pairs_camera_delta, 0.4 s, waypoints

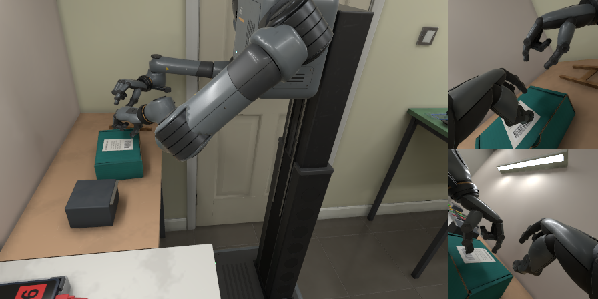R -386 -167 1088, -42 88 -24, -34 -40 -85, 26, tips 17 17 124, 26 75 125, 6 44 75, -13 40 67. L -353 -70 1040, -41 61 68, 86 50 8, 25, tips 17 -18 123, 26 -75 125, 6 -44 75, -13 -40 67. Base. Camera 626, 6 -84 -53

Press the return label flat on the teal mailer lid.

R: position x=+0 y=+0 z=+1 grip=-1 thumb thumb_x=+0 thumb_y=+0 thumb_z=+0 index index_x=+0 index_y=+0 index_z=+0 middle middle_x=+0 middle_y=+0 middle_z=+0 ring ring_x=+0 ring_y=+0 ring_z=+0 | L: position x=-38 y=+15 z=-8 rotation rx=+1.9 ry=+14.4 rz=+3.2 thumb thumb_x=+0 thumb_y=+0 thumb_z=+0 index index_x=+0 index_y=+0 index_z=+0 middle middle_x=+0 middle_y=+0 middle_z=+0 ring ring_x=+0 ring_y=+0 ring_z=+1 | base forward=+0 left=+0 turn_left=+0.0
